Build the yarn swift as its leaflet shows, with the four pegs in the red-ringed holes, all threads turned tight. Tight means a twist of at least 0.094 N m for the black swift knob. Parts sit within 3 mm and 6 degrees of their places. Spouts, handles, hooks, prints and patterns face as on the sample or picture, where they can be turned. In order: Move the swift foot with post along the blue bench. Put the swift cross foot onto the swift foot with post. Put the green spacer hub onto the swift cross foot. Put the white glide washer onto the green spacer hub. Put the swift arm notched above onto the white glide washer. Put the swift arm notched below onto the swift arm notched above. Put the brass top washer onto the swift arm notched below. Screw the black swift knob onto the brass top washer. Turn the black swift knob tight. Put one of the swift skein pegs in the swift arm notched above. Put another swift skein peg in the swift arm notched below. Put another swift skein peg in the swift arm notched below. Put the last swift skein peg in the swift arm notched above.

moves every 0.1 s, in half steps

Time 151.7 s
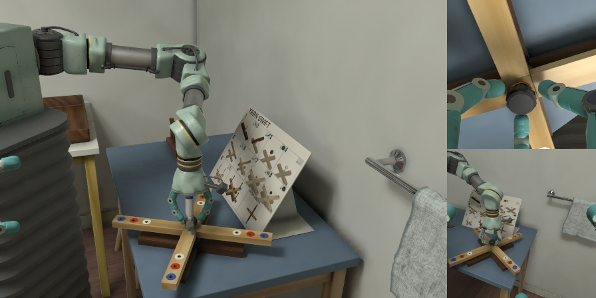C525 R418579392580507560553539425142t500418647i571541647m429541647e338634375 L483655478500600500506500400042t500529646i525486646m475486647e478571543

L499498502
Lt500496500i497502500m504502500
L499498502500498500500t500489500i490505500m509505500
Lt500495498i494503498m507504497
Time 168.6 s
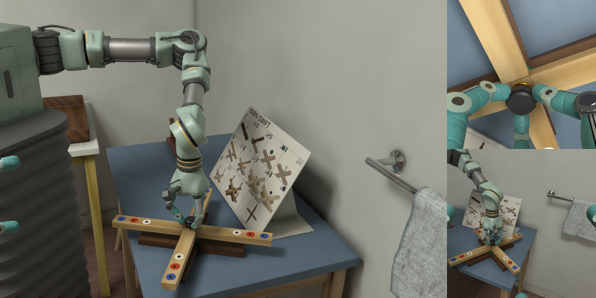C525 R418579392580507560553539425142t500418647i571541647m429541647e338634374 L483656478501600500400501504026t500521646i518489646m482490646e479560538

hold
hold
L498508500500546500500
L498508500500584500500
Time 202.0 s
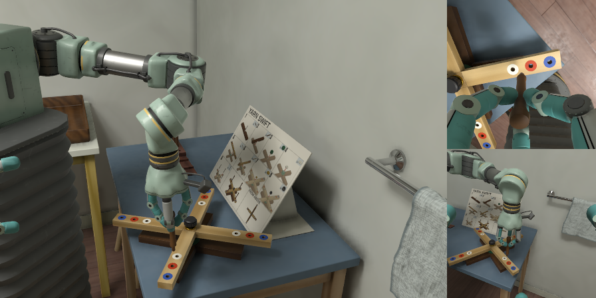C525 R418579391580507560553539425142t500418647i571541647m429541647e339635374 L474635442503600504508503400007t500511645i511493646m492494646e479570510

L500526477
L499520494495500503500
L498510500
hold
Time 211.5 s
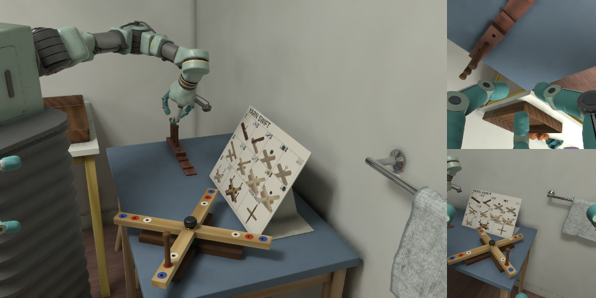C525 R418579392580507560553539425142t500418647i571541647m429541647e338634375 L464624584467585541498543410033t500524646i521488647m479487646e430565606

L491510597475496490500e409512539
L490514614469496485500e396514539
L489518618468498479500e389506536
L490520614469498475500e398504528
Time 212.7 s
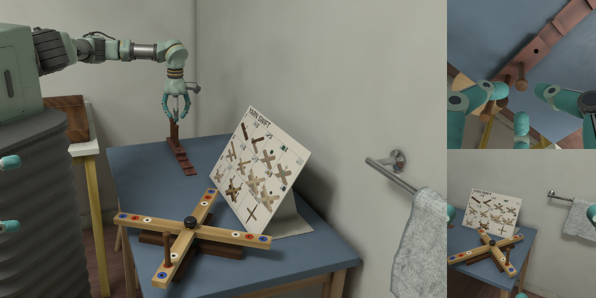C525 R418579392580507560553539425142t500418647i571541647m429541647e339634374 L462641626500600500508500400033t500524646i521488647m479487646e393577614

hold
hold
L496498499
hold
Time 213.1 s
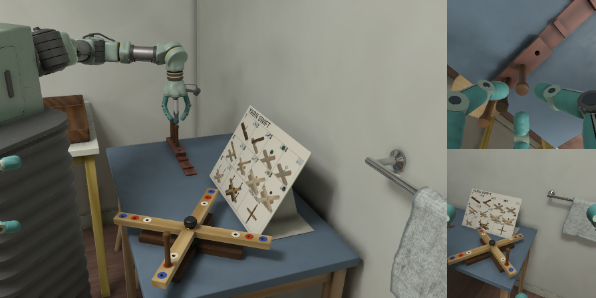C525 R418579392580507560553539425142t500418647i571541647m429541647e339634374 L462642625500600500508500400033t500524646i521488647m479487646e392578614

hold
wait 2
L497496497
Le502504500
hold
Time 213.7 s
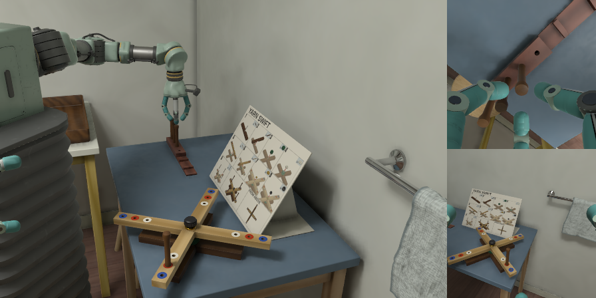C525 R418579392580507560553539425142t500418647i571541647m429541647e339634374 L461642625500600500508500400033t500524646i521488647m479487646e392578614

hold
hold
L498514500
L498532500
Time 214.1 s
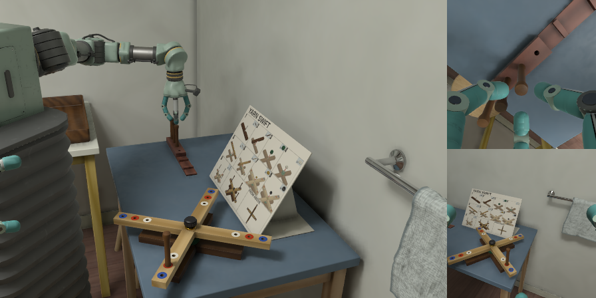C525 R418579392580507560553539425142t500418647i571541647m429541647e339634374 L461642625500600500508500400033t500524646i521488647m479487646e392578614

L498552500e509530494
L498562500e508534492
L498558500e508534492
L498544499e509526494
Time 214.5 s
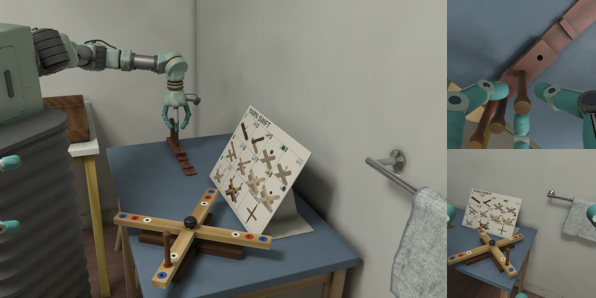C525 R418579392580507560553539425142t500418647i571541647m429541647e339634374 L462652626500600500508500400033t500524646i521488647m479487646e393583613

L498524499
L498510499
hold
Lt500497500i497502500m503502500
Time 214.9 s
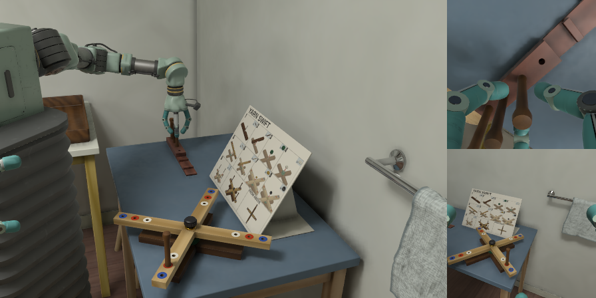C525 R418579392580507560553539425142t500418647i571541647m429541647e339634374 L462656625500600500508500400033t500524646i521488647m479487646e393585612

Lt500496500i496502500
Lt500496500i496502500m503502500
Lt500496500i496503500m504502500
Lt500496500i496503500
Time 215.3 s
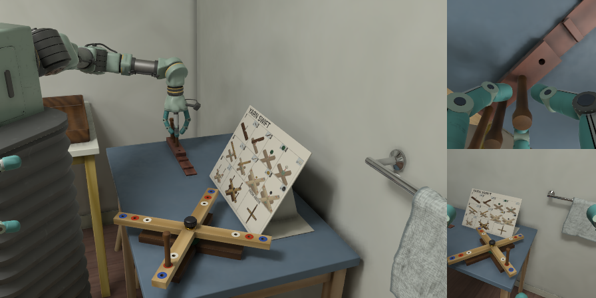C525 R418579392580507560553539425142t500418647i571541647m429541647e339634374 L462656625500600500508500400024t500519646i517490647m482490646e393585612

Lt500496500i496503500m504502500
Lt500496500i495502500m504502500
Lt500496500i495502500m504502500
Lt500496500i495502500m504502500
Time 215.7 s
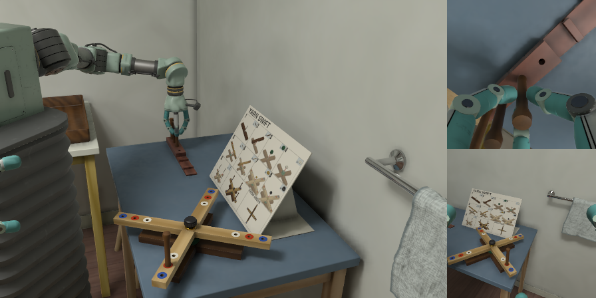C525 R418579392580507560553539425142t500418647i571541647m429541647e339634374 L462656625500600500508500400013t500514646i512493647m487492646e393585612

Lt500496500i495503500m504503500
Lt500496498i494504496m505503497
Lt500487492i482511487m517510488
Lt500478486i472516477m527516478
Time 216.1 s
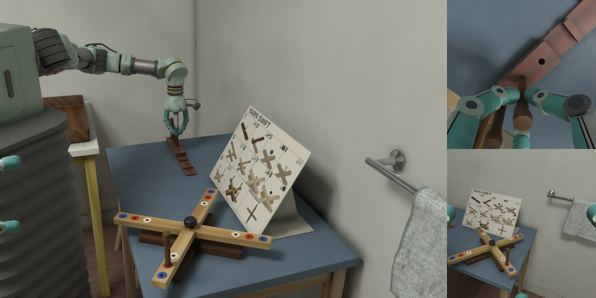C525 R418579392580507560553539425142t500418647i571541647m429541647e339634374 L462656625500600500508500400008t500512646i509495646m489493646e393585612

Lt500476484i471517474m530517475
Lt500477485i471517475m529517477
hold
hold
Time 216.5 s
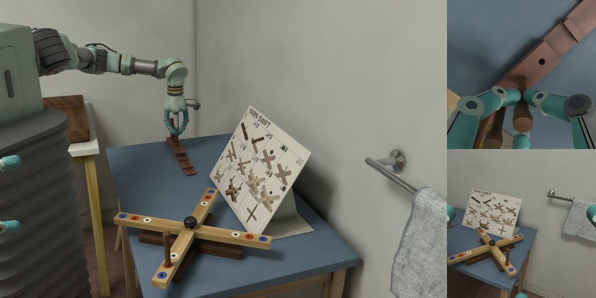C525 R418579392580507560553539425142t500418647i571541647m429541647e339634374 L462656625500600500508500400006t500511645i508495646m489493645e393585612

L498484499
L498470499
L500448494503500503500
L502434485506500507500e515462509
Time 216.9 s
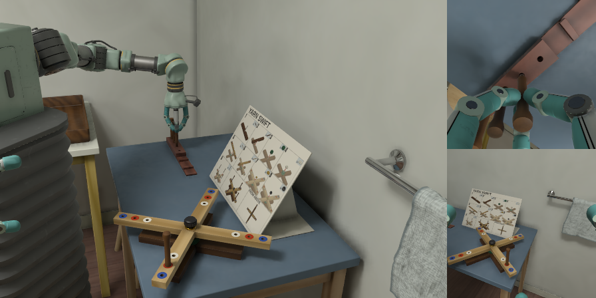C525 R418579392580507560553539425142t500418647i571541647m429541647e339634374 L462651625500600501508501400006t500511645i508495646m489493645e393583613

L512432464513500517500e539452507
L519440444521500526500
L527452425526500531500
L530462414531500531500
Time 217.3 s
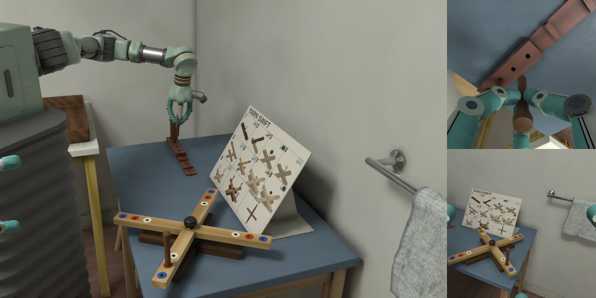C525 R418579392580507560553539425142t500418647i571541647m429541647e338634375 L465641616486598512507513401006t500511645i508495646m489493645e402574614

L530468408532500529500
L531472403535500526500
L532474399537502524500
L533478395536502520500
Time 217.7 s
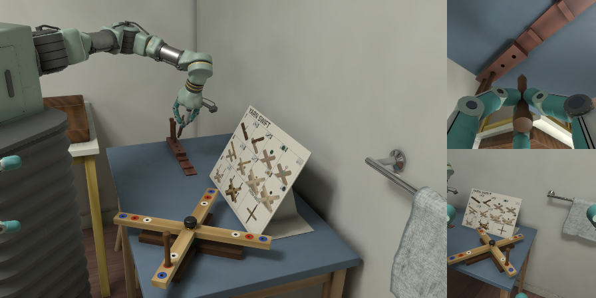C525 R418579392580507560553539425142t500418647i571541647m429541647e338634375 L470637601472591531503533406006t500511645i508495646m489493645e421566610

L536480388537502515500
L537482385535504510500
L538482381536504503500
L537482377533506500500
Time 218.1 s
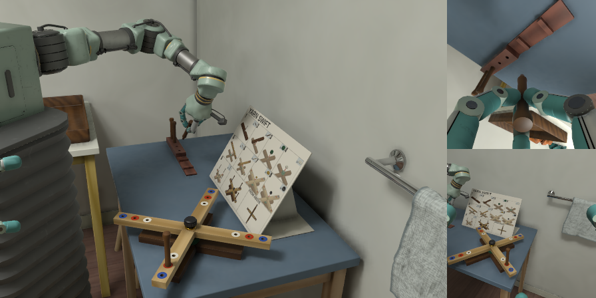C525 R418579392580507560553539425142t500418647i571541647m429541647e338634375 L477634583468581550498552415006t500511645i508495646m489493645e443562598

Re501500498 L539484375530506495500e615482393
L539486375526508489500
L540486372520508482500
L538486373515510480500e581484387
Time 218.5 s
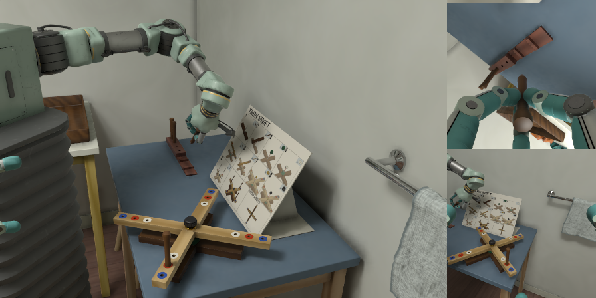C525 R418579392580507560553539425142t500418647i571541647m429541647e338634374 L485632563475574563499564423006t500511645i508495646m489493645e461559581

L538488373511510477500
L540490372508510475500e564486385
L540490372506510476500e557484381
L540492372504510476500
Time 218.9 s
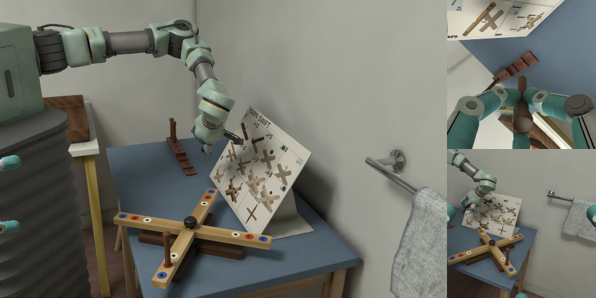C525 R418579392580507560553539425142t500418647i571541647m429541647e338634375 L492631542489573568503568427006t500511645i508495646m489493645e472557562

L540492372500508475500
L540492372496508476500e532492389
L540494374488508478500e525498401
L539496377482508480500i472517476e519504411
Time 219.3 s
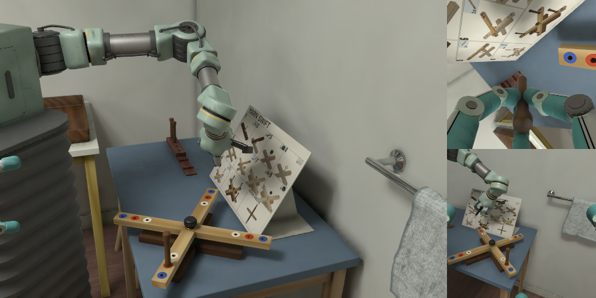C525 R418579392580507560553539425142t500418647i571541647m429541647e338634374 L500630521501575566508566425006t500511645i508495646m489493645e478555544

L540496381477508481500
L539498383471506485500
L540498387467504490500
L539500391461504493500
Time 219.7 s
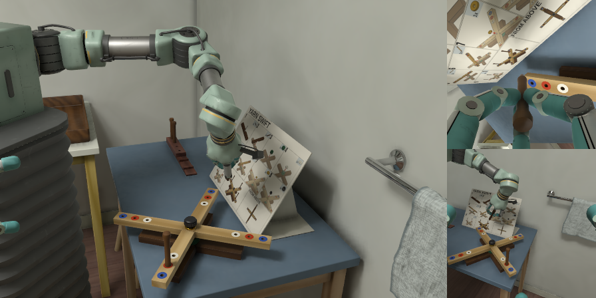C525 R418579392580507560553539425142t500418647i571541647m429541647e338634375 L507631501510584553511552415006t500511645i508495646m489493645e480557534

L536500398458504498500
L535502402457504501500
L533502409456502505500
L532506414456502507500
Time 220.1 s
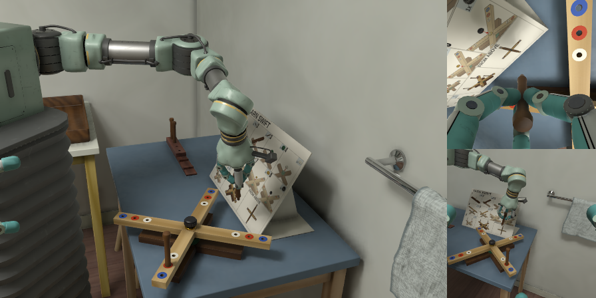C525 R418579392580507560553539425142t500418647i571541647m429541647e338634375 L513632484510594531509531405006t500511645i508495646m489493645e480561529

L531508420455500509500
L530512424455500511500
L527516433460500512500
L521520445466500511500
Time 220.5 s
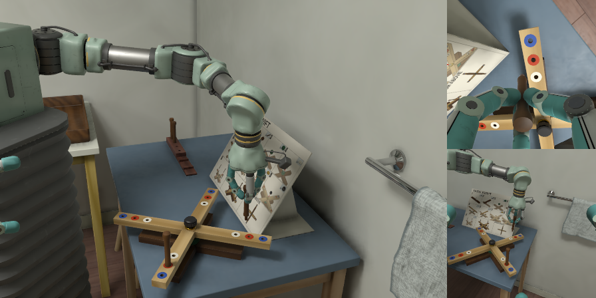C525 R418579392580507560553539425142t500418647i571541647m429541647e338634375 L518635471503600508508508401006t500511645i508495646m489493645e480567527

L514524466475500508500m528518476
L506526482
hold
L498508499
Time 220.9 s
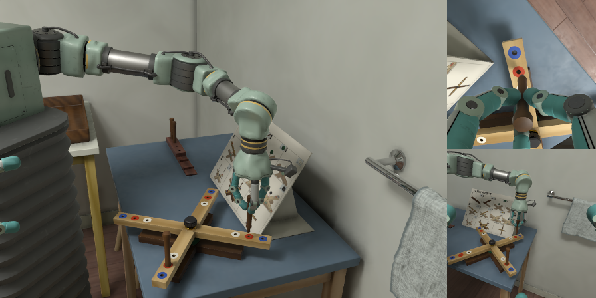C525 R418579392580507560553539425142t500418647i571541647m429541647e338634375 L520639467500600500508500400006t500511645i508495646m489494645e479572525

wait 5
L499498504
hold
L499498504
hold
